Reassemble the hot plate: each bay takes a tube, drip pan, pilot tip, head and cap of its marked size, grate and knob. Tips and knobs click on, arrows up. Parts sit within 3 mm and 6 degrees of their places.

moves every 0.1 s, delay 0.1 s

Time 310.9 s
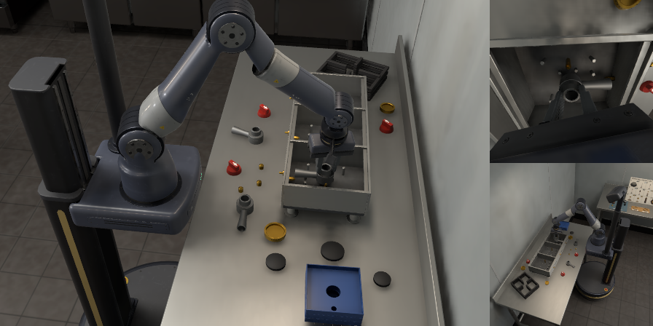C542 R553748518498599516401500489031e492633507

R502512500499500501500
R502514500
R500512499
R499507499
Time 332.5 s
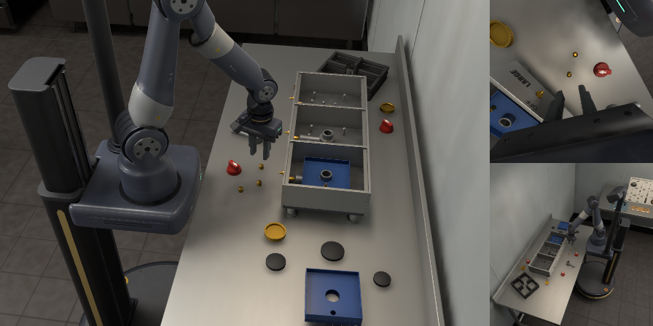C542 R509753532500600500411500546030e471622518

R500535496500495500500
R500520498500497500500
hold
hold
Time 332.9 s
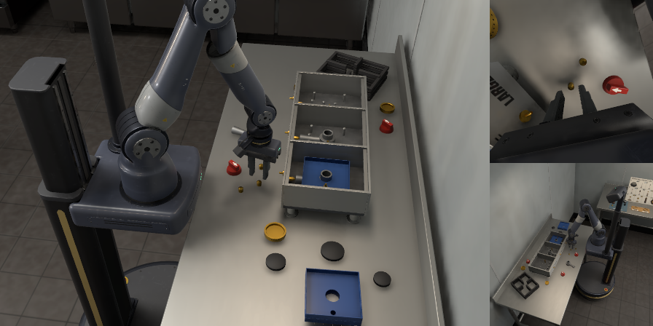C542 R509765530500600500408500538030e480627521

hold
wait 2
R500500499
R500500500
R500500500
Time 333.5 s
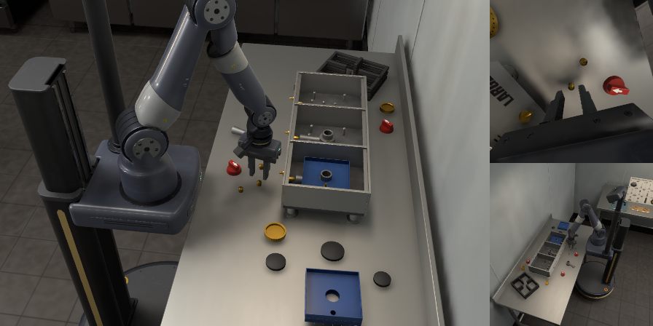C542 R509765530500600500408500539030e480627521

hold
hold
R500507499
R500516499
R500519500
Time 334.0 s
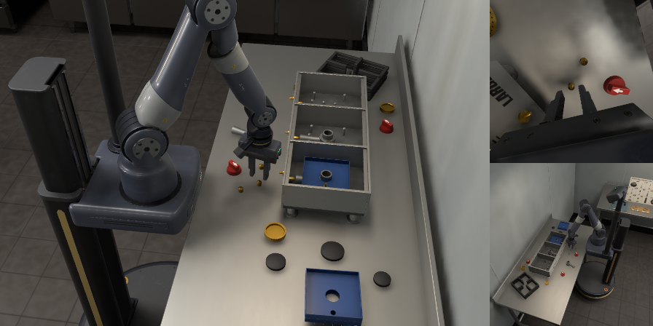C542 R509767530500600500408500539030e484629522

R500517500500501500500
R500509500
R499502499
R499500499
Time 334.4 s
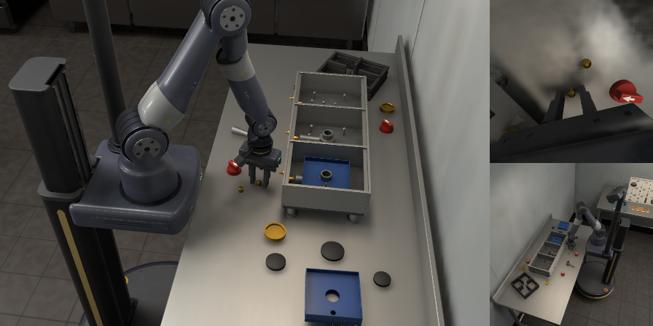C542 R509773531500600500408500539030e488633524

R499500499500500500470
hold
hold
hold
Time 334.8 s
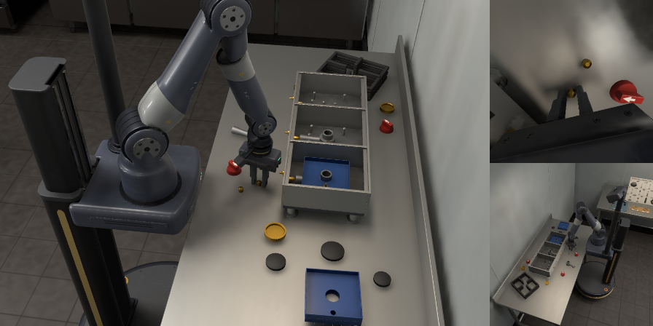C542 R509773531500600500408500539014e488633524

hold
hold
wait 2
R501481499
R503462498500499500500
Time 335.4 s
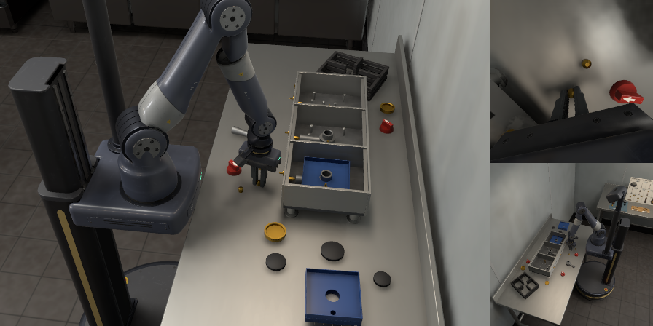C542 R509772530500600500408500539013e488633524

R507453495500498500500
R512451492500498500500
R515451491500498500500
R517453490500497500500
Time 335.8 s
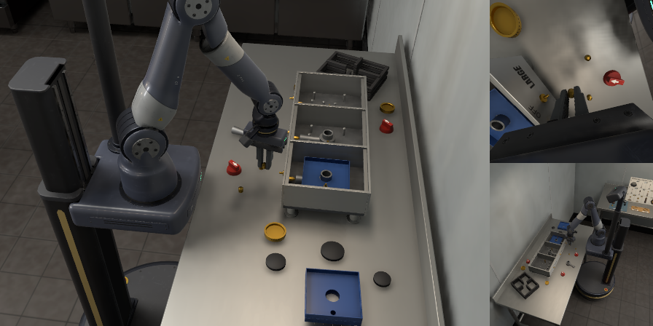C542 R514749528500600500407500537013e468620515

R522455487500496500500
R527460484499495500500
R535471481499494500500
R540485478500493500500
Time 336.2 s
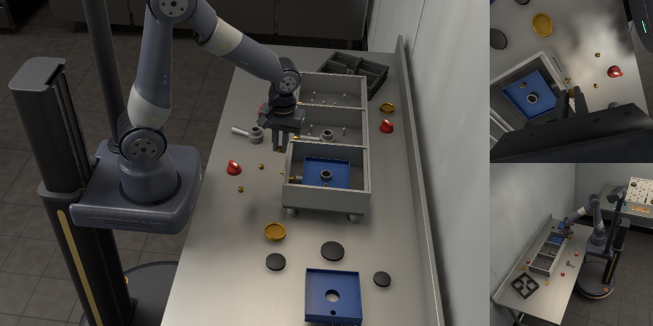C542 R524733522500600499405500531013e462618511

R544498476500493500500
R544508475500493500500
R541519477500493500500
R536527480500494499500
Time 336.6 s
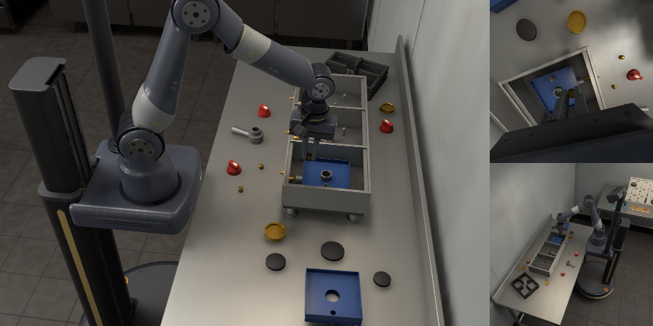C542 R545735510499600500402499519013e479624508

R524532486499496499500
R512531492499498499500
R505519497500499499500
R501505499
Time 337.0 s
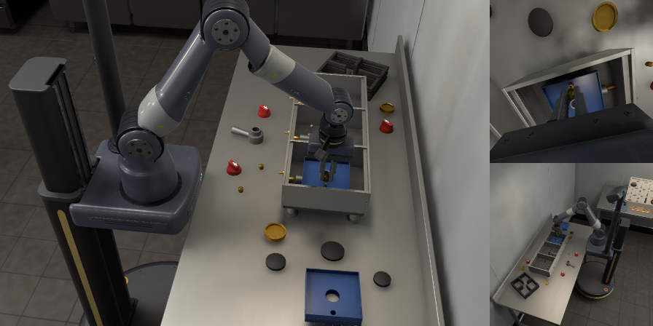C542 R552747506499600499401499515013e489631507

R498500500
hold
R499499500
hold
R499502500
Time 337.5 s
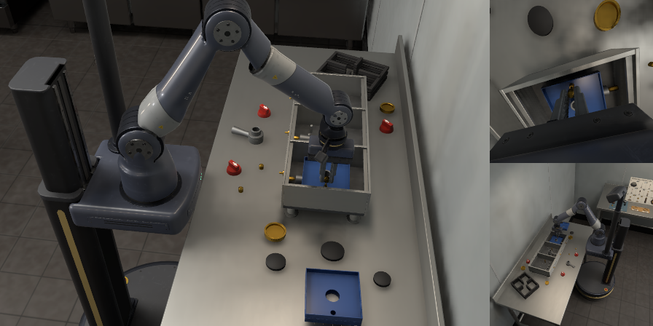C542 R553747506500600499401500515013e490631507

R499508500
R499512500
R499512500
R499512500499500500500
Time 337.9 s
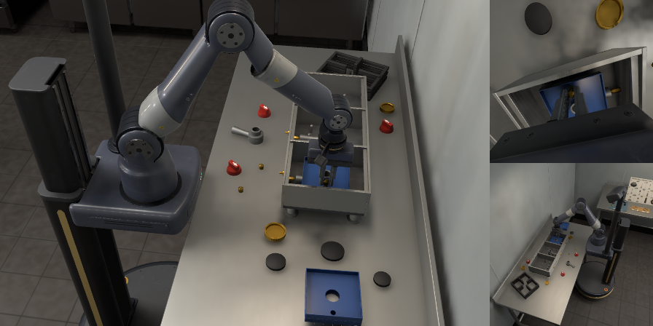C542 R552751507500600499401500515013e492633507

R499514499
R499514499
hold
hold
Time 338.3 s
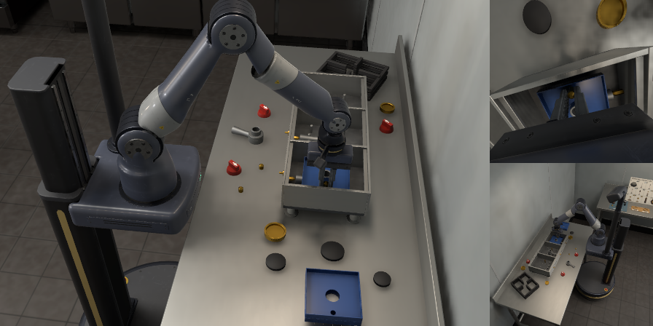C542 R552753507500600498401500515014e493634507

hold
R499504500
R499499500
R499498500
hold
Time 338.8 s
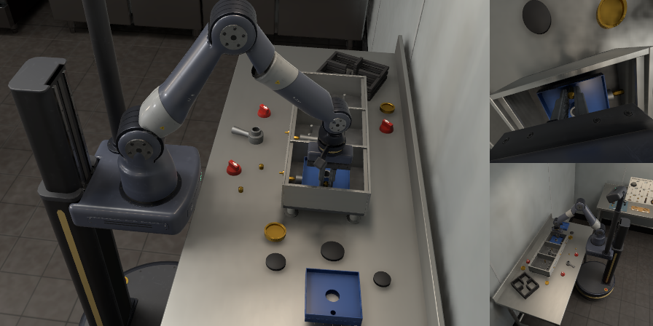C542 R552753507500600498401500515013e493634507

hold
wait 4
R499497500501500500510
hold
R499499499500500500500
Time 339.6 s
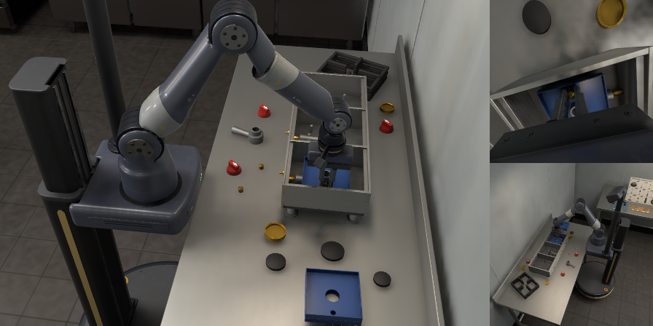C542 R552752507500600499401500515023e492633507

hold
hold
hold
R499481498
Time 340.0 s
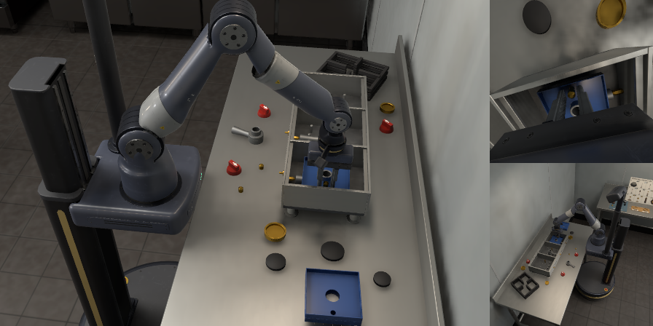C542 R553752507499600499401500515023e493634507

R500464493
R502464477
R505475461500499500497
R508483452
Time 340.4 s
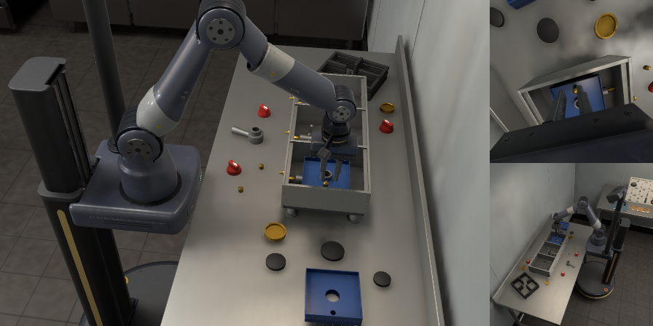C542 R554738497500600499401500514022e486629503

R508489450500499500500
R508493448500499500500
R508496449500499500500
R508498448
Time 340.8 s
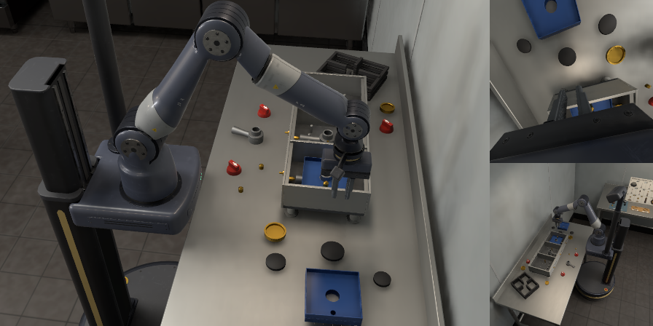C542 R557735478499600499401499513020e487630496

R508502449499499500500
R507508449499498500500
R507514451
R507521454500499499500
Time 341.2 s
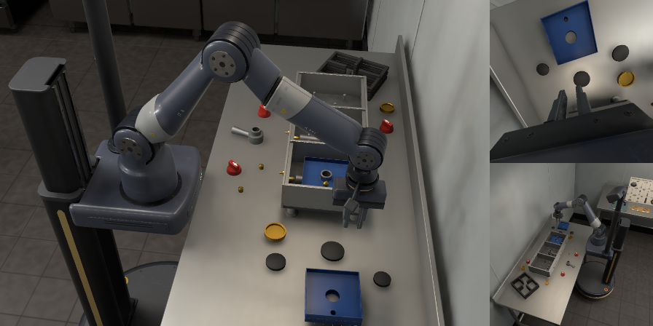C542 R561738455499600499401499511020e492636485

R507526457
R506532460
R505536466
R503536476500499499500
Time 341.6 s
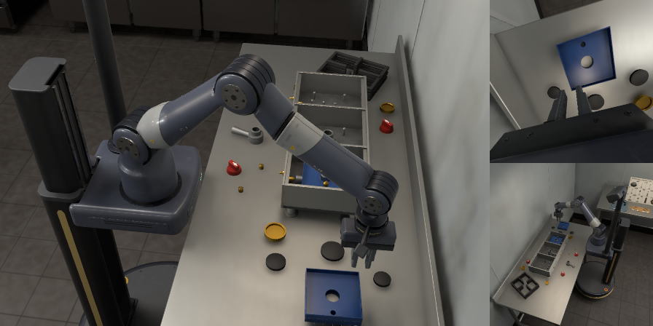C542 R564753435499600500401499510020e500651471

R502531486
R500518494
R499505498499500500500
hold
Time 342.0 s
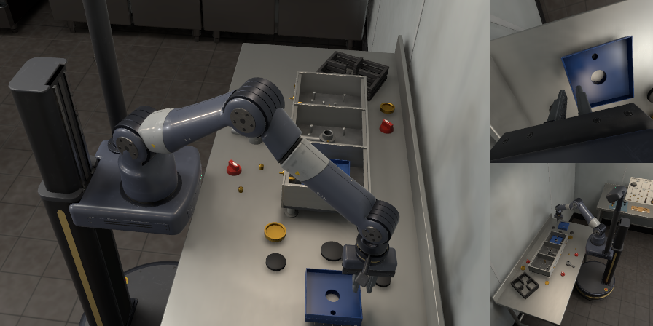C542 R564762431500600500400500509020e503657467

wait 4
R499499501
hold
hold
hold
R499506500
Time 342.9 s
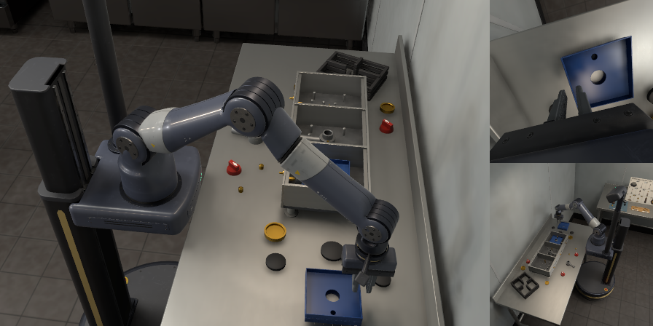C542 R564762431500600499400500509020e503657468

R499513500
R500516500
R500516501
R499509501
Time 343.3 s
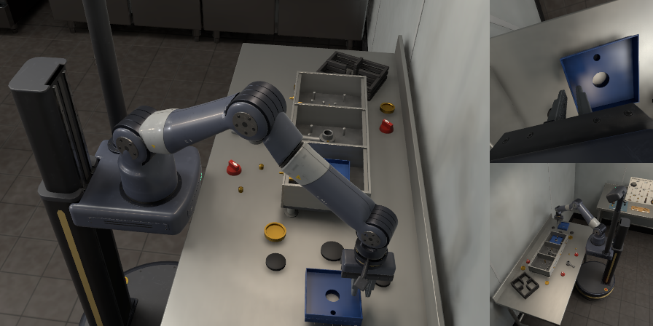C542 R565767431500600499400500509020e505659467

hold
hold
R499499500500500500480
hold
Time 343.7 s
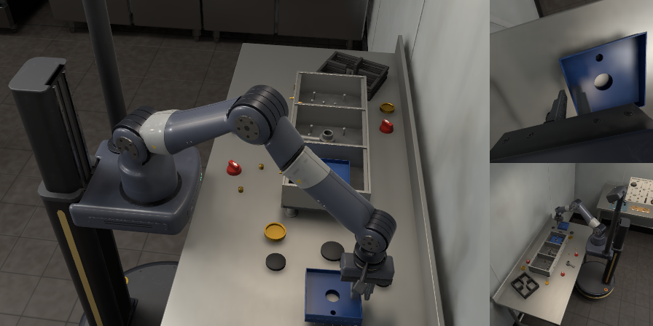C542 R565769431500600499400500509020e505661466

hold
hold
hold
hold
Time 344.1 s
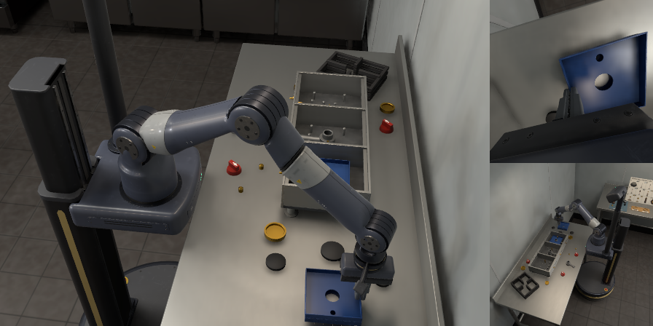C542 R565769431499600499400499509001e505661466

R500481505
R501464513
R501459527
R502465538
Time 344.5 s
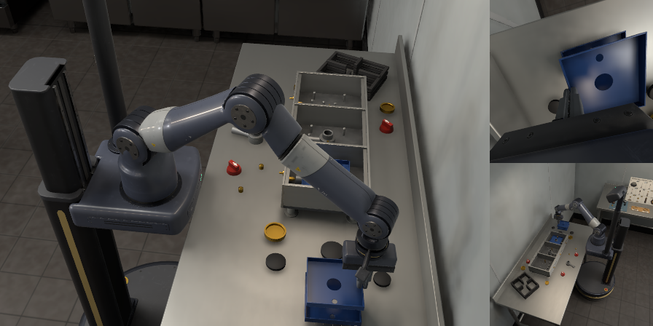C542 R565759435500600499400500509001e503656469

R503467544500501500500
R503469545
R503471545
R503473547
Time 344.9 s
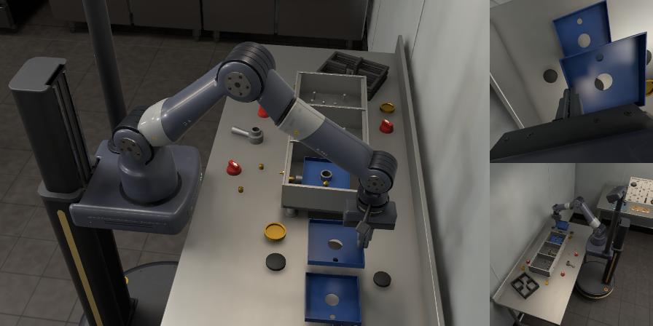C542 R567746454500600499401500510001e499645480

R503477549
R503481550500501500500
R503486552
R503491552
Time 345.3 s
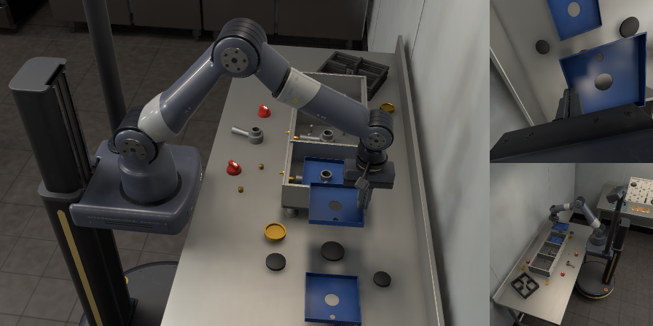C542 R569736479500600498401500511001e496637495

R503495552
R503498552501501501500
R504499553
R504499553
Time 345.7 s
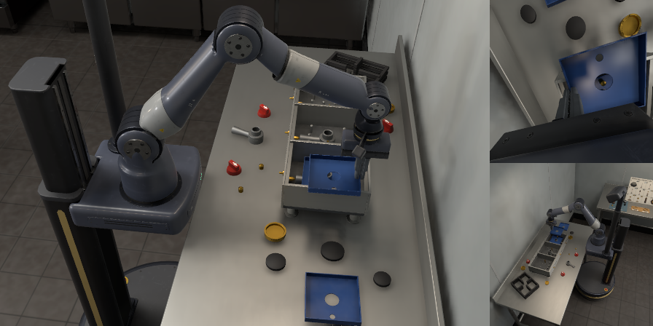C542 R572735503500600499401500512001e496637505

R503499553
R503499554
R503499553501501500500
R503499552
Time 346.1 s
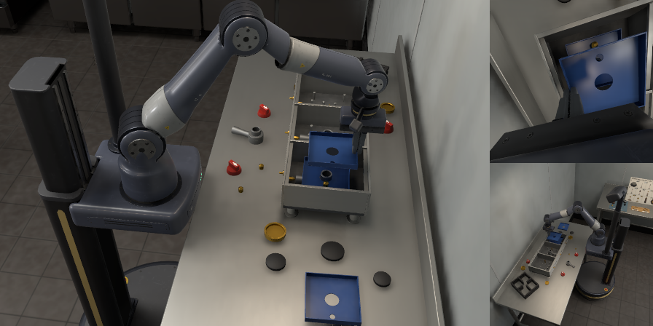C542 R573735524500600499401500513001e498638513

R503499551
R504501553500500500500
R504508551500501500500
R503515548
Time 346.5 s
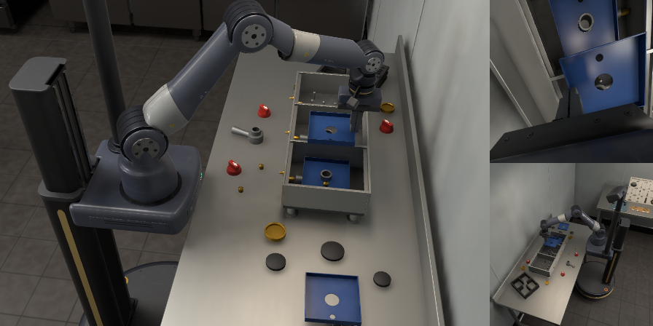C542 R576737550500600499401500514001e501645527

R501524534
R500527518
R500518507
R499504501
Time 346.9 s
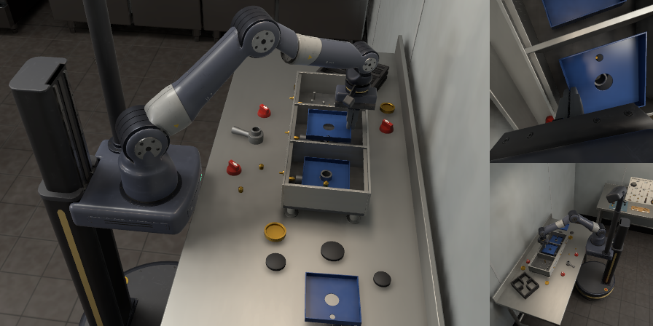C542 R577747561500600499401500514001e505652533

hold
hold
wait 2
R499499498
R499499497
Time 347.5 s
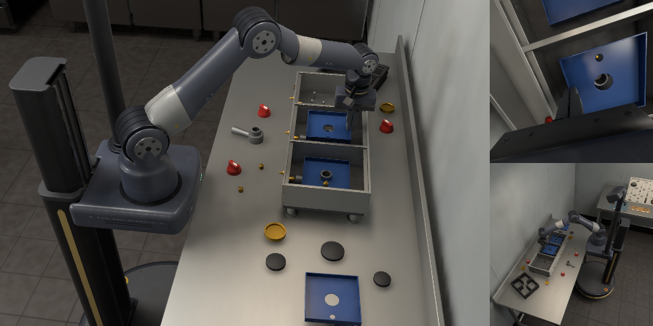C542 R577747561500600499401500514001e505652533

hold
hold
hold
R498504500
R498510499
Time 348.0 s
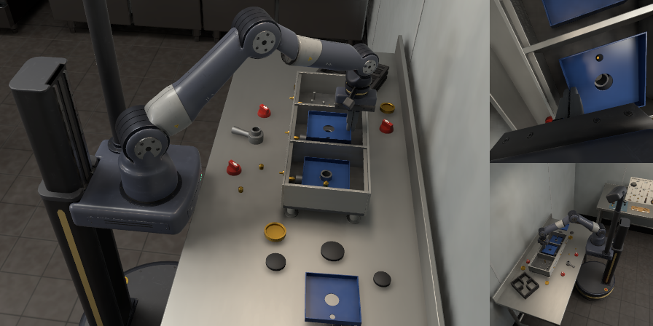C542 R577747560500600499401500514001e505652533

R499512499501501501500
R499510499
R499510499500500500500
R498509499
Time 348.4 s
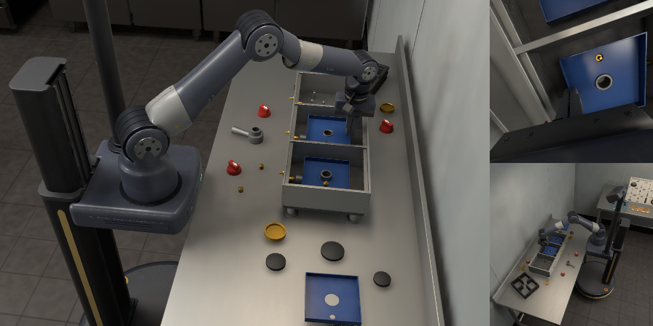C542 R577752560499600500401499515001e506654533

R499505499
R499500499
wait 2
R499500499500500500513
hold
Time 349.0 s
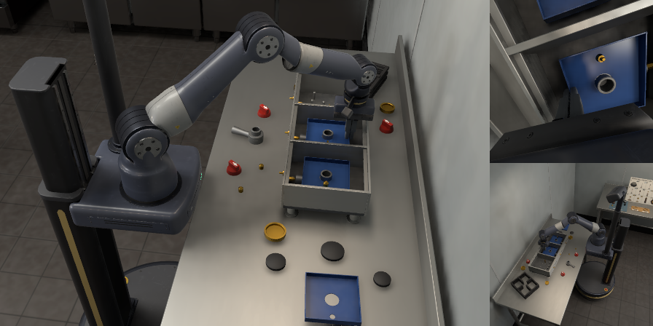C542 R577755560500600499401500515001e507655534

hold
hold
hold
hold
R496481499
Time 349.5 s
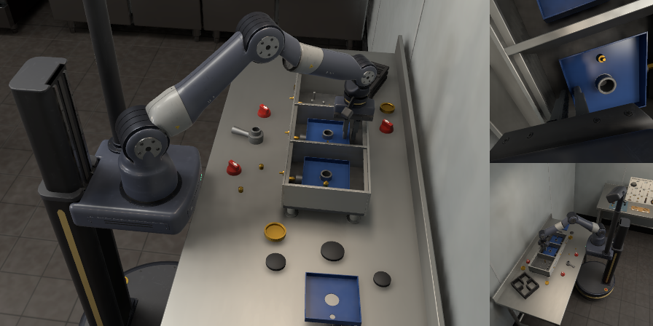C542 R577755560499600499401500515014e507656534

R491466497
R476468493500498500500
R461479489500497500516
R453485487500497500500
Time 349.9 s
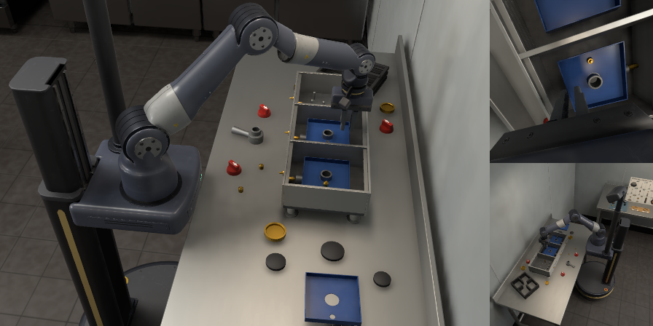C542 R570744558500600499401500513014e498643531

R451489486500497500500
R451492486500496500500
R451494487500496500500
R450495488500496501500
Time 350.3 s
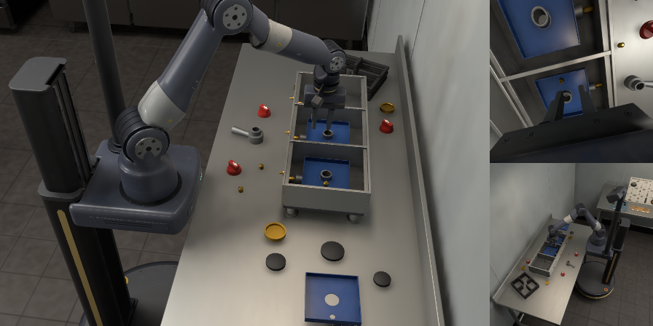C542 R548740553500600500400500508030e483629526

R450496489500495501500
R450500489500494500500
R451505490500494500500
R456516493500494500500
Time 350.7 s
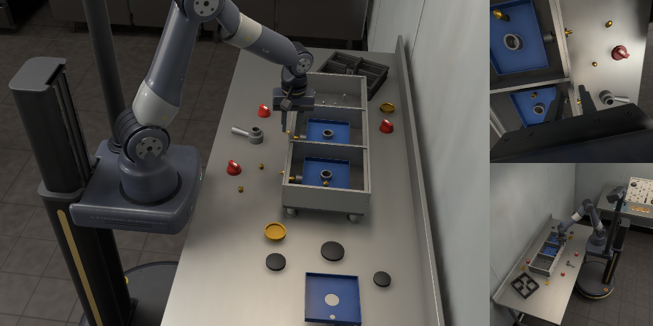C542 R526739548501600500400501499030e469622522

R463527496500494500500
R474538500500494501500
R485544502500495501500
R493542502500497500500
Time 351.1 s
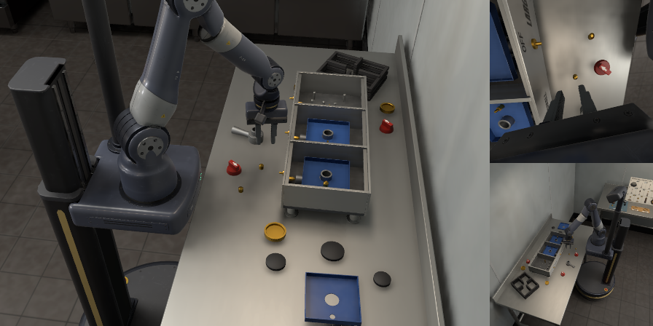C542 R513750547500600500400500491030e470622524

R497534501500498500500
R498519500
hold
hold
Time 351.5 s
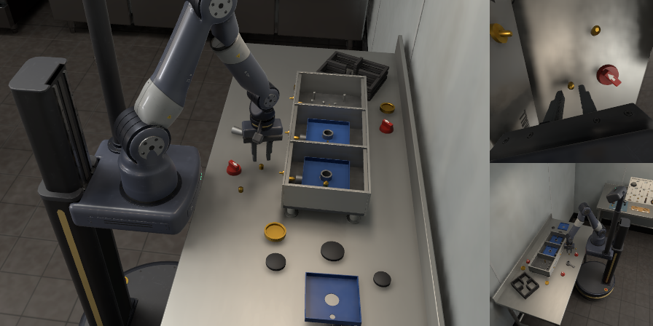C542 R511765548500600499401500488030e480629531

hold
R500507499
R500515499
R500518499
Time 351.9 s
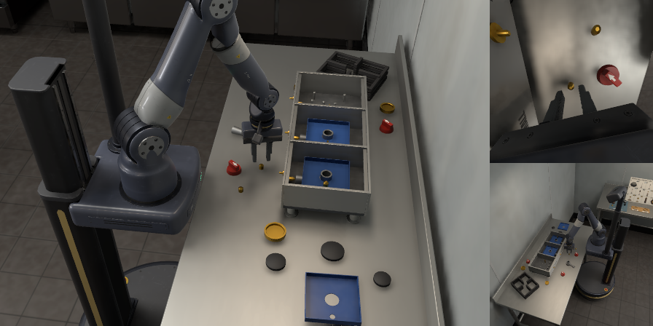C542 R511766548500600500401500488030e481630532

R500516499
R500509499
R500502499
hold
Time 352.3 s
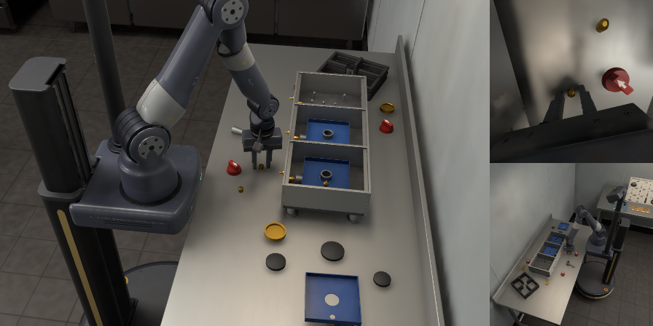C542 R511773548500600500401500488030e486635535

R499500499500500500470
hold
hold
hold
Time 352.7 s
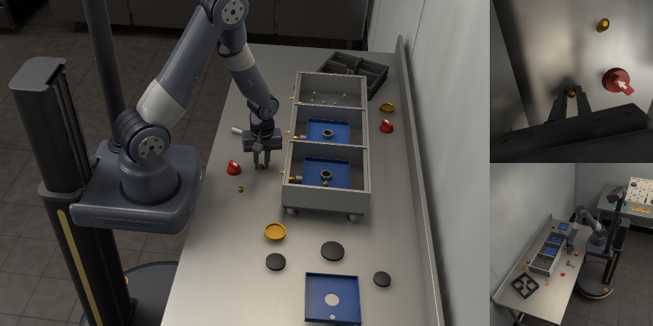C542 R511773548500600500401500488015e486635535

R500499499
hold
hold
hold
R499481499
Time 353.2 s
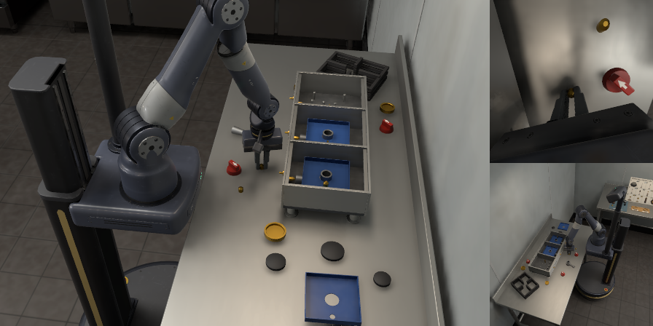C542 R511773548500600500401500488013e486635535

R499462499
R499452499
R501450499500501500500
R506450500
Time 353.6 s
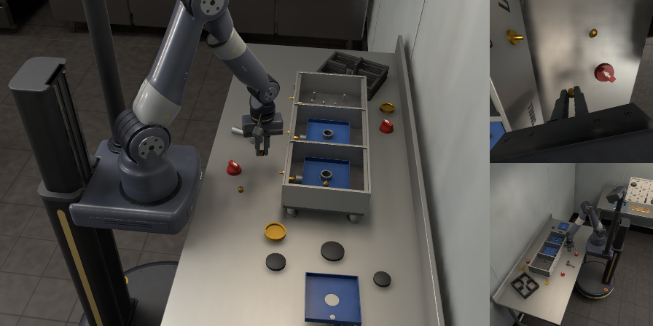C542 R511757548500600500401500488013e476626529

R513453500500502500500
R524460501500504500500
R536469502500506500500
R544484502500507500500
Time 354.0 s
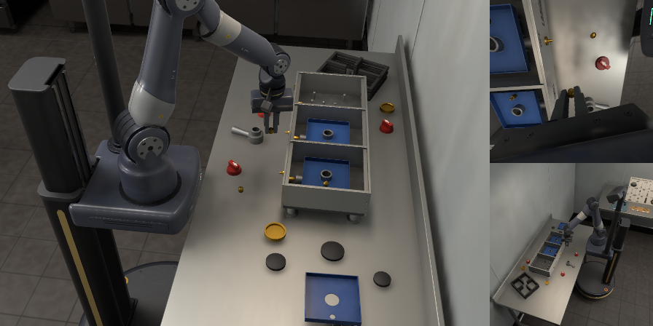C542 R522736549500600500400500494013e466620521

R550495502500507500500
R551502503500508500500
R551505503500508500500
R550510503500508499500
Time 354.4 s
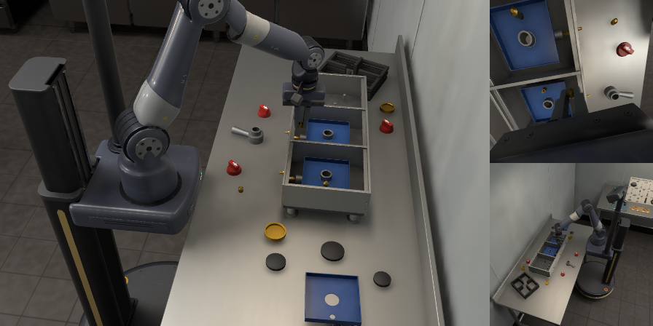C542 R544736550499600499400499506013e481628525

R545516503500507499500
R531523501500505499500
R518527500
R507517500501501499500
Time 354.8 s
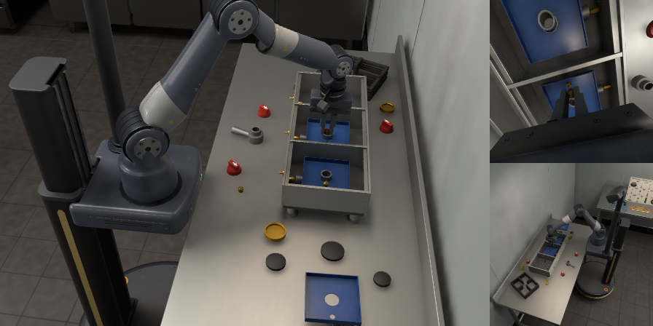C542 R559744551499600499401500514013e492636527

hold
R498499499
hold
hold
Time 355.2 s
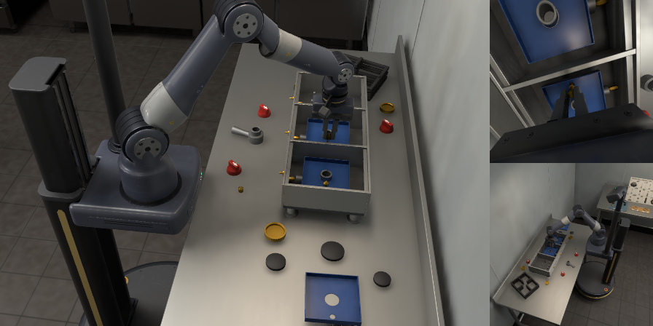C542 R560747551500600500401500514013e495639528

hold
R499505499499500501500
R499511499
R499513500
R498511500
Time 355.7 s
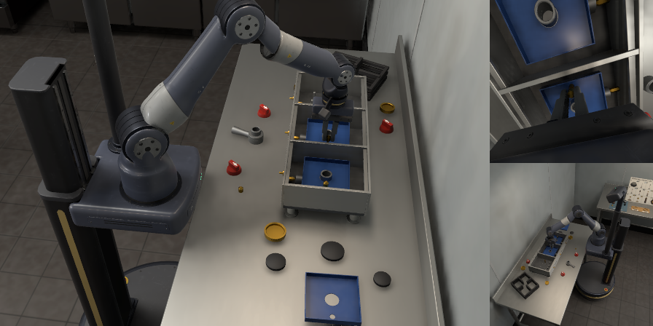C542 R560750551499600499401499514013e496641529

R499514499
R499516499
R499515499
hold
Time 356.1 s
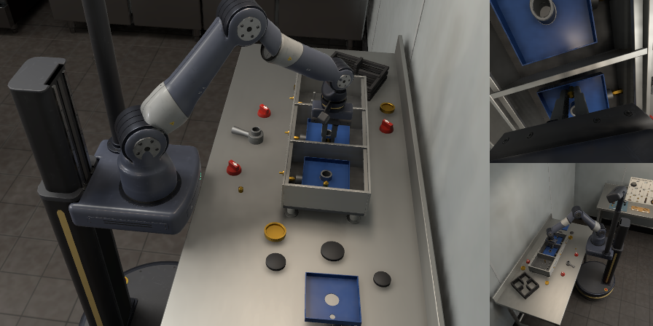C542 R559753551500600499401500514014e497642529

hold
hold
R499504499
R499499499
R499498499
